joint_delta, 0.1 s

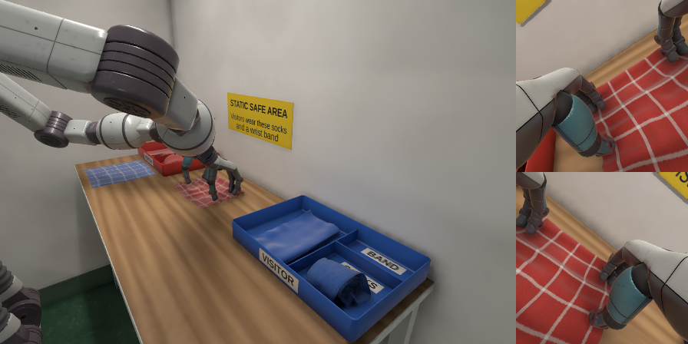R joints 80 36 -109 89 34 -44 77, 733 -115 20, 1 0 -100, 99 14 1, 60, tips 21 18 153, 30 98 154, 6 98 155. L joints 41 26 -51 91 14 -71 51, 715 80 21, 0 0 -100, -100 -4 0, 60, tips 21 -18 153, 30 -97 155, 6 -99 155. Torso joints 570. Base. Camera 262 -967 477, 56 75 -36, 80 -59 1

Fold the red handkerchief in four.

R499498500496501503498501t500500500m500500500 L501498499494503501497500t500500500i500500499m500500500 B500500500
